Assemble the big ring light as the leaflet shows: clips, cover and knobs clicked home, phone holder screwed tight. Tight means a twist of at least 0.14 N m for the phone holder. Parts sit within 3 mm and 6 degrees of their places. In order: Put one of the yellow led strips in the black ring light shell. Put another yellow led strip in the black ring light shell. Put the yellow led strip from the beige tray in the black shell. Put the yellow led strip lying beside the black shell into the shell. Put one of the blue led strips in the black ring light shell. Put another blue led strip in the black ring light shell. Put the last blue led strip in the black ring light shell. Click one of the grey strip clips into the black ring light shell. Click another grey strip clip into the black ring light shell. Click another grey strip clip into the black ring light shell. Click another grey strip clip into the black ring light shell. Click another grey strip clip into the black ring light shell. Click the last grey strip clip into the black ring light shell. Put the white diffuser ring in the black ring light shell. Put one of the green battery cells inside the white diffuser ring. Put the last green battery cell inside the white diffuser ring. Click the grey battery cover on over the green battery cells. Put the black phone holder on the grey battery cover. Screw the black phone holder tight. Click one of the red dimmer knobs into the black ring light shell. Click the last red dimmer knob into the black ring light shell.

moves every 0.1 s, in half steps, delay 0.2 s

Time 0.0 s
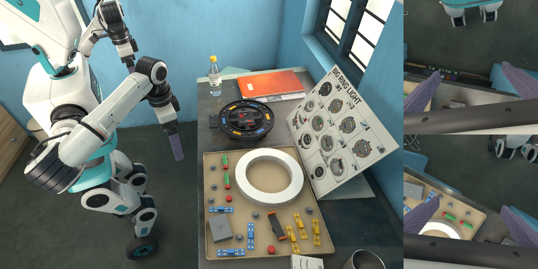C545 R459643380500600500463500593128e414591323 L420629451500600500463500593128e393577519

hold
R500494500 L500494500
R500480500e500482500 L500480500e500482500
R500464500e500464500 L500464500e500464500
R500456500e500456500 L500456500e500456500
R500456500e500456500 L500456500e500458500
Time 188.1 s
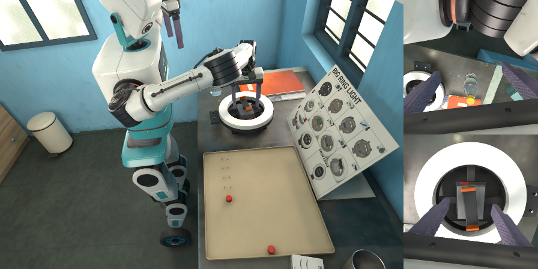C545 R529676460500600500400500503098e503586393 L457616509500600500459500591128e451580577

R500500500500496500500
R500500500500476500500
R500500500500448500500
R500500500500418500500
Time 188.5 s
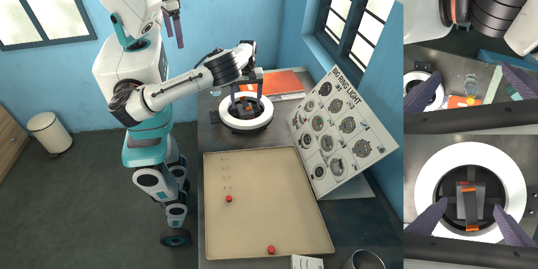C545 R529676460500600500400500499098e503586393 L457616509500600500459500591128e451580577

R502500499500394500500
R502500499500384500500
R500500500500384500500e504514495
R500500500500384500500
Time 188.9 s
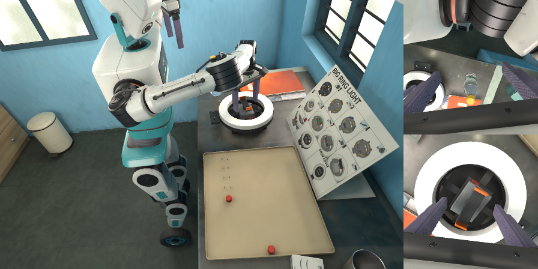C545 R529676460500600500422500437098e504589391 L457616509500600500459500591128e451580577

R500500500500382500500
R500500500500382500500
R500500500500382500500
R500502500500384500500
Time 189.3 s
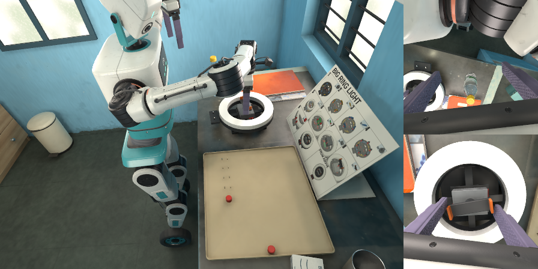C545 R529676460500600500500500400098e505593390 L457616509500600500459500591128e451580577

R500500500502384499500
R500500500502382499500e502508496
R500500500500382500460
R500502500500382500460
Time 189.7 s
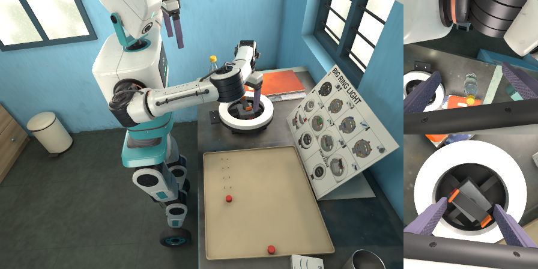C545 R529676460500600500578500438098e506597389 L457616509500600500459500591128e451580577

R500500500500392500460
R500500500500434500500
R500500500500476500460
R500500500500496500463
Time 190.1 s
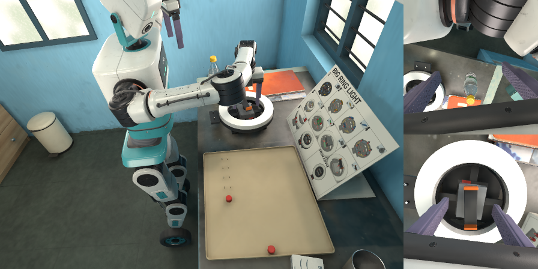C545 R529676460500600500599500515081e507599388 L457616509500600500459500591128e451580577

hold
hold
hold
R500500500500524500500
R500500500500554500500
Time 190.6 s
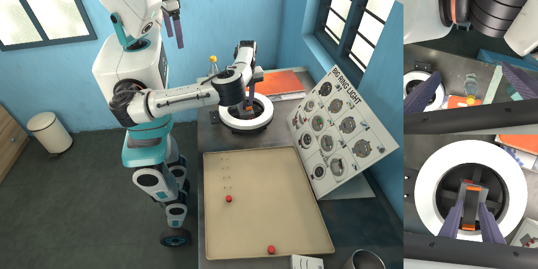C545 R529676460500600500598500519033e507599388 L457616509500600500459500591128e451580577

R500500500500584500500
R500500503500606500500e497484507
R501500502500614500500
R501500502500616500500
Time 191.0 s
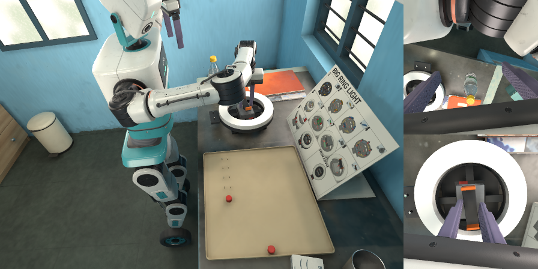C545 R529676460500600500598500481033e507599388 L457616509500600500459500591128e451580577

R500500500500618500500
R500500500500618500500
R500500500500618500500
R500500500500618500500e495480503
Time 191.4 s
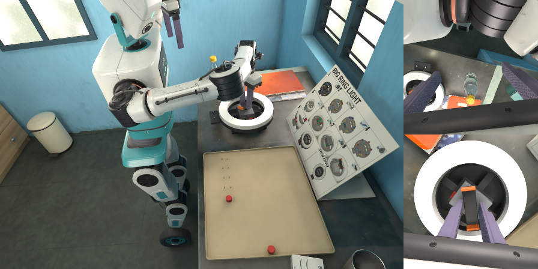C545 R529676460500600500548500412033e506595389 L457616509500600500459500591128e451580577

R500498500500618500500
R500498500500618500500
R500500500500618500500
R500500500500618500500
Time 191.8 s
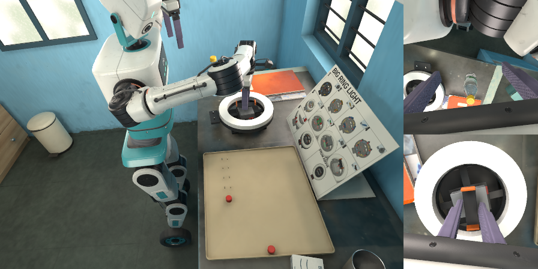C545 R529676460500600500462500408033e505592390 L457616509500600500459500591128e451580577

R500500500500618500500
R500500500501610502540e492476510
R500500500501568502540
R500498500500524500540
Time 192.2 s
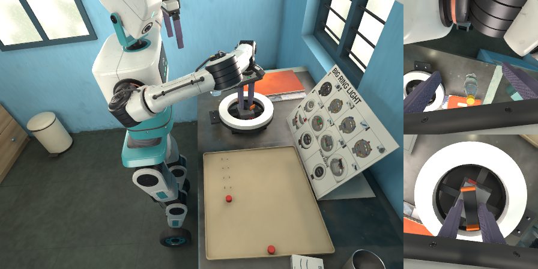C545 R529676460500600500404500472033e504588392 L457616509500600500459500591128e451580577

R500498500500502500540
R500500500500498500540
R500500500500500500526
hold
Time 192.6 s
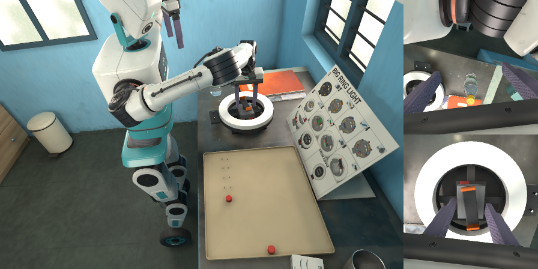C545 R529676460500600501400500503071e503586393 L457616509500600500459500591128e451580577

hold
hold
hold
R502500499500496500500
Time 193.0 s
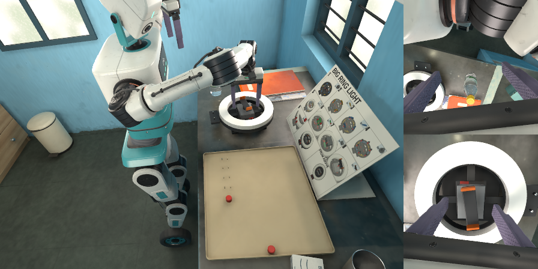C545 R529676460500600501400500503098e503586393 L457616509500600500459500591128e451580577

R500500500500474500500
R500502500500448500500
R500502500500418500500
R500500500500394500500
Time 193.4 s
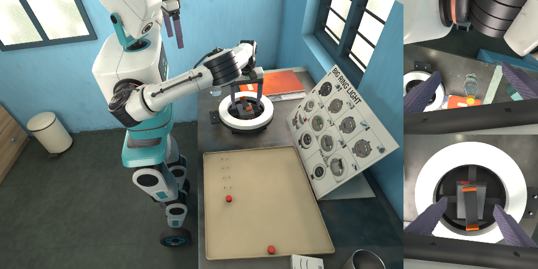C545 R529676460500600500400500494097e503586392 L457616509500600500459500591128e451580577

R500500500499384498500
R500500500499384498500
R500500500500384500500
R500500500500382500500
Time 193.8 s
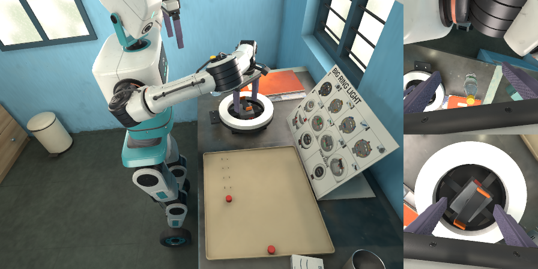C545 R529676460500600500430500428098e505590391 L457616509500600500459500591128e451580577

R500500500500382500500
R500500500500382500500
R500500500500384500500
R499502498500384500500
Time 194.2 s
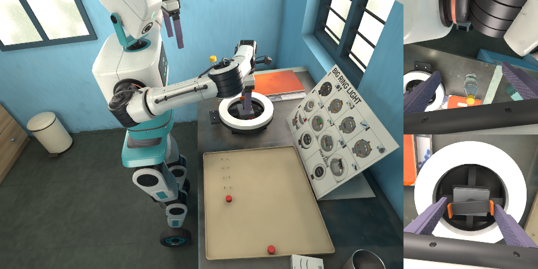C545 R529676460500600500512500401098e506594390 L457616509500600500459500591128e451580577

R500500500500382500500e502508499
R500500500500382500460
R500500500500382500460
R500500500500392500460
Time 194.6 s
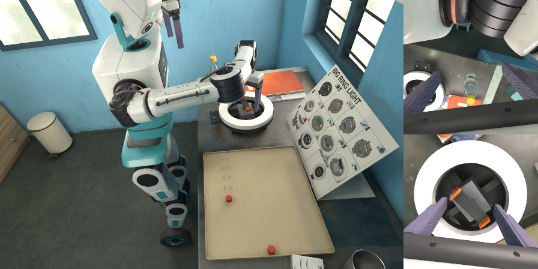C545 R529676460500600500585500447098e506597389 L457616509500600500459500591128e451580577

R500500500500434500500
R500500500500476500500
R500500500500496500460
R500500500500500500475
